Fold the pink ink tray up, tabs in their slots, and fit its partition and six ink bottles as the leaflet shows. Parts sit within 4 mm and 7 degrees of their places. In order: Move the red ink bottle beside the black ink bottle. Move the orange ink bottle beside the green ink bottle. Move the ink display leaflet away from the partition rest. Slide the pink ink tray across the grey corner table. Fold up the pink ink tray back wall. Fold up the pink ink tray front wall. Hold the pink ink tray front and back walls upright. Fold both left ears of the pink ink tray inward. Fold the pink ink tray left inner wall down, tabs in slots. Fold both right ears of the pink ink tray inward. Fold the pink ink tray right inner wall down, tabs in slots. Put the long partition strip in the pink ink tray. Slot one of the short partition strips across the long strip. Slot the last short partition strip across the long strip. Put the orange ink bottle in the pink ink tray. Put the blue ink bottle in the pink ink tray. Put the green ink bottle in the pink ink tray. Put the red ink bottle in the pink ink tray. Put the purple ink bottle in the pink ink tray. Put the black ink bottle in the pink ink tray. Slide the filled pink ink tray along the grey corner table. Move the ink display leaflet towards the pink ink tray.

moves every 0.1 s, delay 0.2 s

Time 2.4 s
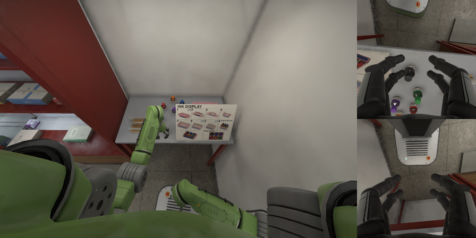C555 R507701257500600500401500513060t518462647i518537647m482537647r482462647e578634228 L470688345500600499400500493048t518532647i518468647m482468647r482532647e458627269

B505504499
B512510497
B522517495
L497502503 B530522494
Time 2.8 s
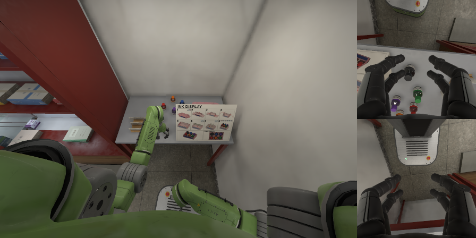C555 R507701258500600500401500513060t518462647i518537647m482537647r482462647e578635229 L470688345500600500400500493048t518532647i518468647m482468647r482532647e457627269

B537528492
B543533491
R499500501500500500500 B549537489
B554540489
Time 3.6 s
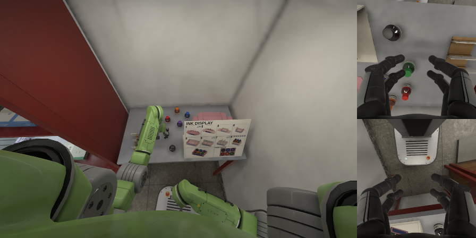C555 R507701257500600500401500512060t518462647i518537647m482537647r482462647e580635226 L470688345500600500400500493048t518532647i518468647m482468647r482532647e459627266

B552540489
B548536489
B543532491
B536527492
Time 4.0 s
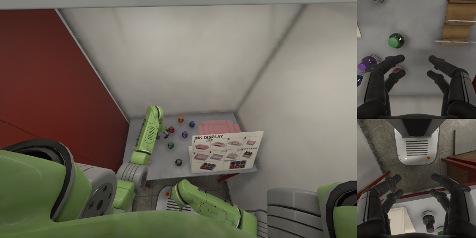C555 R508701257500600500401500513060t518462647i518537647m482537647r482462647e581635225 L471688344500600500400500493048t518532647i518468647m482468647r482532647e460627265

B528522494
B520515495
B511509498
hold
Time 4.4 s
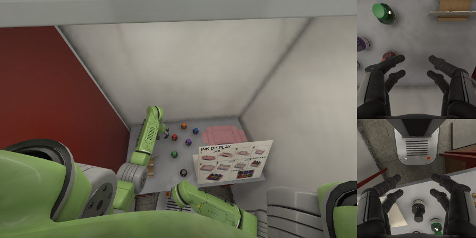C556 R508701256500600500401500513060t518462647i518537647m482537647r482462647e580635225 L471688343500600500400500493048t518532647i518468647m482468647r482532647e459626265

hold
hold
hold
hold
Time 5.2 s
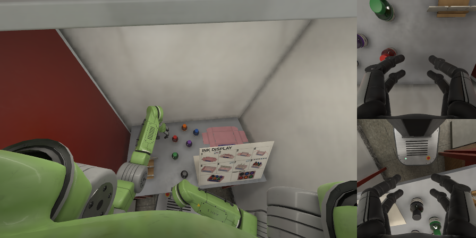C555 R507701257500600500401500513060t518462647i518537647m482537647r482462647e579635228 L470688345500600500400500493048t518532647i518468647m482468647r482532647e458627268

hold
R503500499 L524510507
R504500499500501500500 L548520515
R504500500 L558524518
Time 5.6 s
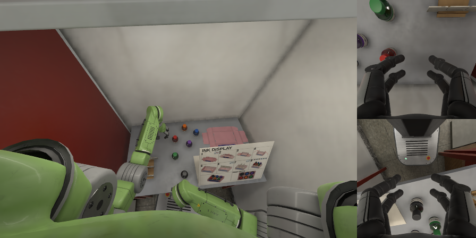C555 R507701257500600500401500513060t518462647i518537647m482537647r482462647e579635228 L471688345500600500400500493048t518532647i518468647m482468647r482532647e458627269

L552520516
L533512509
hold
hold
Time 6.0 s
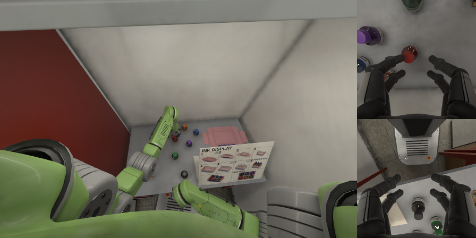C555 R509701257500600500401500513060t518462647i518537647m482537647r482462647e579635227 L492697351499600499400499493048t518532647i518468647m482468647r482532647e465628279

hold
L499499500
hold
L502505503t500495500i500506500m500506500r500494500
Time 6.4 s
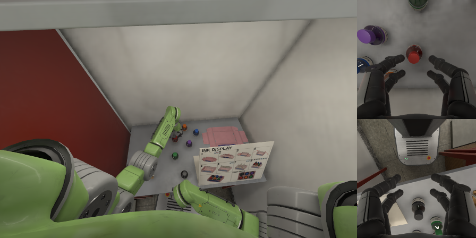C555 R509701257500600500401500513060t518462647i518537647m482537647r482462647e580635228 L493698352500600500400500493048t518532647i518468647m482468647r482532647e466628280

L505514507t500489500i500511500m500511500r500489500
L505518507t500488500i500512500m500512500r500488500
L503516504t500488500i500512500m500512500r500488500
L500511500t500498499i500503499m500503499r500497499
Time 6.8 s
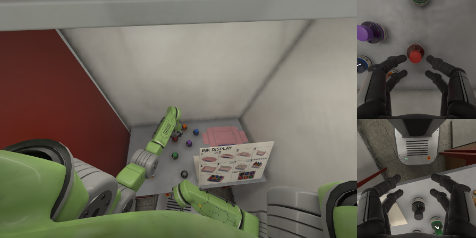C555 R509701257500600500401500513060t518462647i518537647m482537647r482462647e579635227 L494702354500600500400500493034t518525647i518475647m482475647r482525647e467629282

Lt500496498i500507497m500507497r500493497
Lt500492496i500513495m500511495r500489495
Lt500490496i500515494m500513495r500487495
Lt500489497i500515495m500510497r500490497
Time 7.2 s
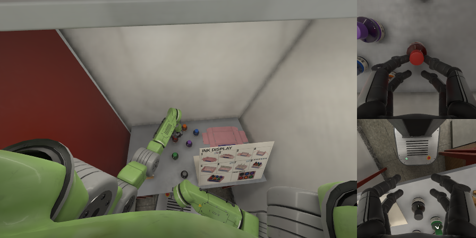C555 R509701257500600500401500513060t518462647i518537647m482537647r482462647e580635227 L495705355500600500400500493024t518520646i518480646m482483645r482517645e468629284

Lt500489497i500515495
hold
hold
L500498499
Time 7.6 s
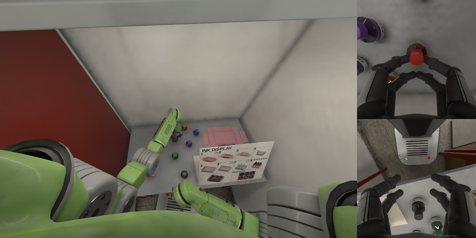C555 R509701257500600500401500513060t518462647i518537647m482537647r482462647e579635227 L495705354500600500400500493022t518519646i518481646m482493642r482507642e468629284

L500495499
L500485500
L500471500
L503463488
L508464467
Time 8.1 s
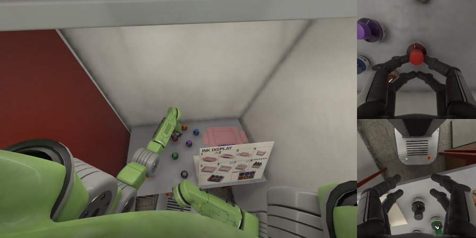C555 R509701257500600500401500513060t518462647i518537647m482537647r482462647e579635227 L495701355500600500400500493022t518519646i518481646m482493642r482507642e467629283

L509469450
Re500501500 L505474442e486497455
L497483439e481498452
Re500500500 L490493438e476499450
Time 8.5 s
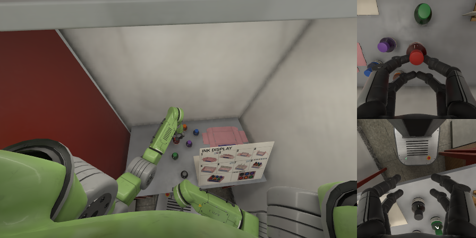C555 R509701257500600500401500513060t518462647i518537647m482537647r482462647e579635227 L498688341500600501400500493022t518519646i518481646m482493642r482507642e465628273

L485504439499500500500
L482514441
L483524443
L487532446
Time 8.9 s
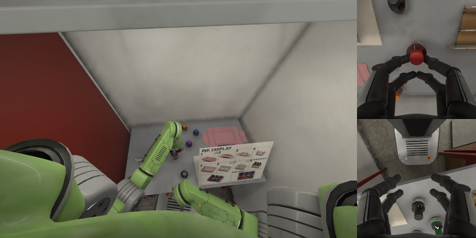C555 R509702257500600500401500513060t518462647i518537647m482537647r482462647e579636227 L494687317500600502400500493022t518519646i518481646m482493642r482507642e456629253

L493534456
L497532471e483508485
Re500499500 L499526485e492509494
L500518494
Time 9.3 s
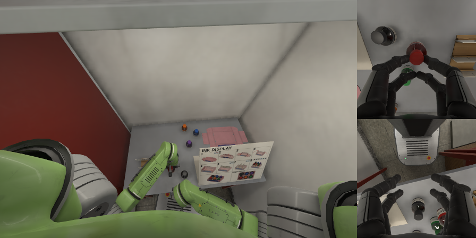C555 R509702257500600500401500513060t518462647i518537647m482537647r482462647e580636228 L490699297500600501400500493022t518519646i518481646m482493642r482507642e444630237

L501509499
L500505500
hold
hold
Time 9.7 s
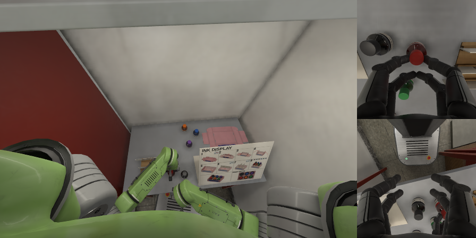C555 R509702257500600500401500513060t518462647i518537647m482537647r482462647e580635227 L490706295500600501400500493022t518518646i518481646m482493642r482507642e442632235

L500499500
hold
L500500500
hold
Lt500491497i500514496
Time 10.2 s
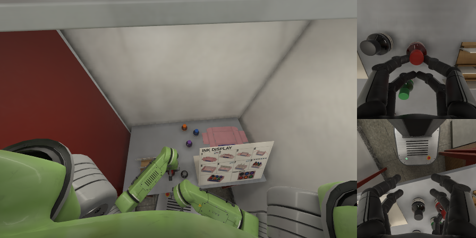C555 R509702257500600500401500513060t518462647i518537647m482537647r482462647e580635228 L490705295500600500400500493022t518519646i518481646m482493642r482507642e442632235

Lt500496499i500506499m500501500r500499500
Lt500501500i500499500m500499500r500501500
L499501499t500501500
Lt500502500i500498500m500498500r500502500
Lt500502500i500498500m500497500r500503500
Lt500505500i500496500m500494501r500506501
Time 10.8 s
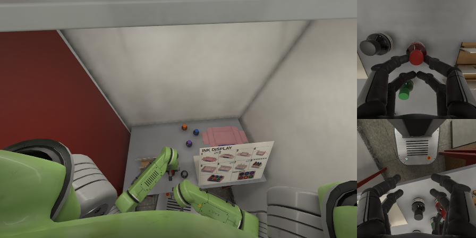C555 R509702257500600500401500513060t518462647i518537647m482537647r482462647e580635228 L490706295500600500400500493025t518520646i518479646m482492642r482508642e442632235

Lt500510500i500489500m500483503r500517503
Lt500510500m500481504r500519504
Li500494500m500484503r500517503
Lm500490502
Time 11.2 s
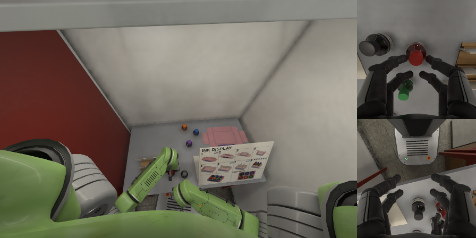C555 R509702257500600500401500513060t518462647i518537647m482537647r482462647e580635228 L489706294500600500400500493040t518527647i518472647m482482644r482518644e442632235

Lr500505501
L500499500
L500495500
L500490500m500499500r500501500
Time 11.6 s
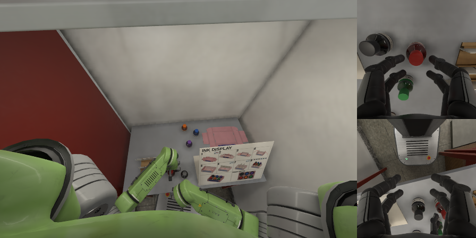C555 R509702257500600500401500513060t518462647i518537647m482537647r482462647e580635228 L489706295500600501400500493048t518532646i518468647m482469647r482531647e442632235

L500482500
L501474501
L506471518e512501512
L513475540e528505530
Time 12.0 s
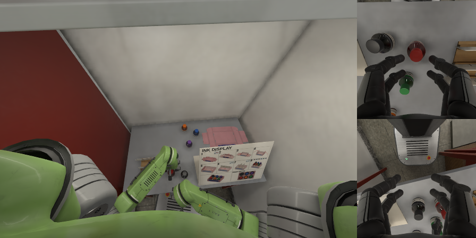C555 R509702257500600500401500513060t518462647i518537647m482537647r482462647e580635228 L490700295500600501400500493048t518532646i518468647m482469647r482532647e442631234

L518486558e537507545
L521497565
L521504567
L521506566
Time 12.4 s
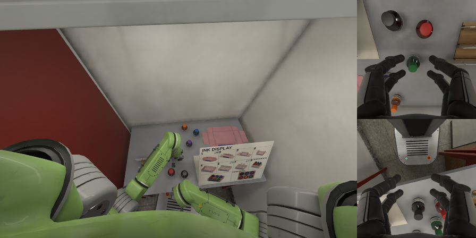C555 R509701257500600500401500513060t518462647i518537647m482537647r482462647e580635228 L495692312500600500400500493048t518532646i518468647m482468647r482532647e451632245

L520508565501501500500
L520509565
L521508565
L521508564
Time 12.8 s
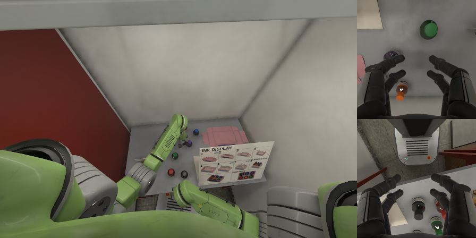C555 R509701257500600500401500513060t518462647i518537647m482537647r482462647e579635227 L503695338500600499400500494048t518532646i518468647m482468647r482532647e465632268

L520506561
L517505555
L512502535
L505500513
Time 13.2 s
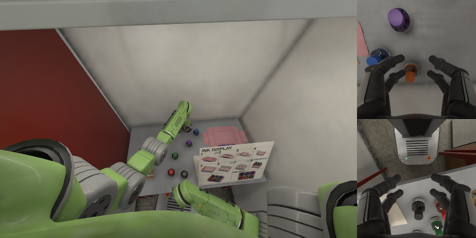C555 R509701257500600500401500513060t518462647i518537647m482537647r482462647e579635227 L511698364499600499400499494048t518532646i518468647m482468647r482532647e476625294

hold
hold
L499500498
hold
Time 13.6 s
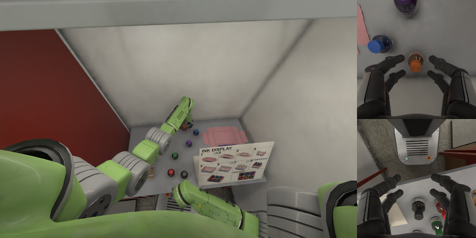C555 R509701257500600500401500513060t518462647i518537647m482537647r482462647e579635227 L513698370500600500400500494048t518532646i518468647m482468647r482532647e480619302

hold
L499501500
hold
hold
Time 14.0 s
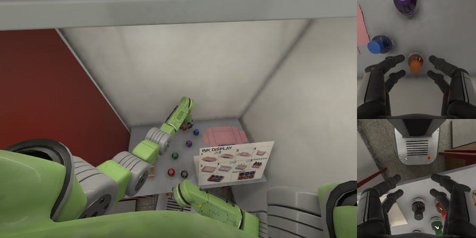C555 R509701257500600500401500513060t518462647i518537647m482537647r482462647e579635227 L513699371500600500400500494048t518532646i518468647m482468647r482532647e480619303

hold
L501508497t500496500i500504500m500505500r500495500
L502517496499500500500t500490500i500510500m500510500r500490500
L502516497t500488500i500512500m500512500r500488500
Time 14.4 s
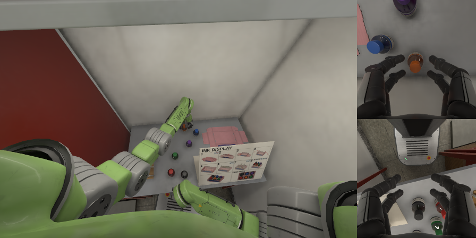C555 R509701257500600500401500513060t518462647i518537647m482537647r482462647e579635227 L513699371500600501400500494048t518532646i518468647m482468647r482532647e480619302

L501508499t500488500i500512500m500512500r500488500
L500503499t500499499i500502499m500503499r500497499
Lt500496499i500507498m500507498r500493498
Lt500494497i500511496m500513495r500487495
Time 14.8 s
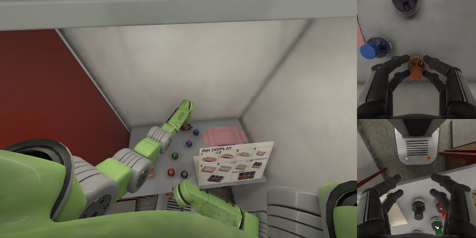C555 R509701257500600500401500513060t518462647i518537647m482537647r482462647e579635227 L514705370500600499400500494022t518519647i518480647m482480647r482521647e481619304

Lt500490497i500515495m500517494r500483494
Li500511496
Li500505498
hold
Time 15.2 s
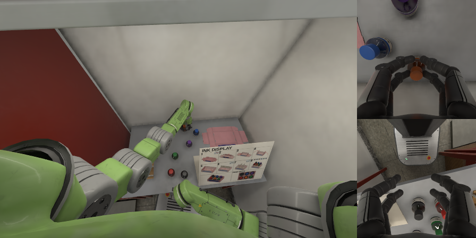C555 R509701257500600500401500513060t518462647i518537647m482537647r482462647e579635227 L514705370500600500400500494005t518512644i518492642m482481646r482520646e481619304

L499498499
L499495499
L499490499
L499478500
L497469496
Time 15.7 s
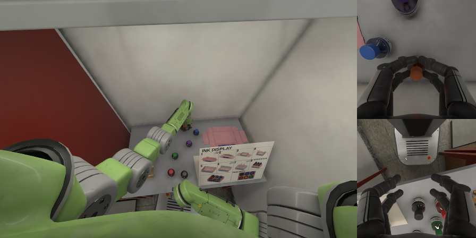C555 R509701257500600500401500513060t518462647i518537647m482537647r482462647e579635227 L514704370500600499400500494000t518510643i518494641m482481646r482520646e481619304

L485475480
L471489461
L463495449
L463493446
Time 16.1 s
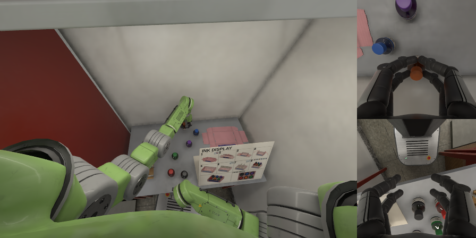C555 R508701257500600500401500513060t518462647i518537647m482537647r482462647e579635227 L512695367500600500400500494000t518510643i518494641m482481646r482520646e478622298

L465493445e472511446
L467494444
L469496444
L471500443
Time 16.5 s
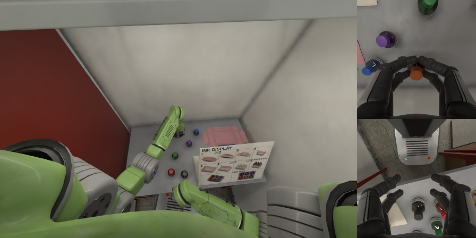C555 R509702257500600500401500513060t518462647i518537647m482537647r482462647e580635227 L498693346501600501400501494000t518510643i518494641m482481646r482520646e466631276

L474503442
L477508440
L483516440
L489523445
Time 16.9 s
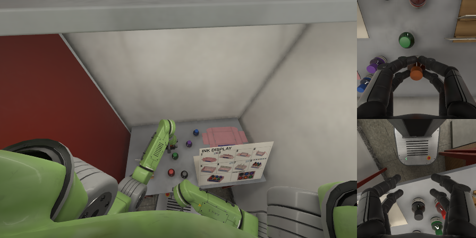C555 R509703257500600500401500513060t518462647i518537647m482537647r482462647e579635227 L486693324501600501400501494000t518510643i518494641m482481646r482520646e456634253

L495524464
L498522484
L500516497
L500510500
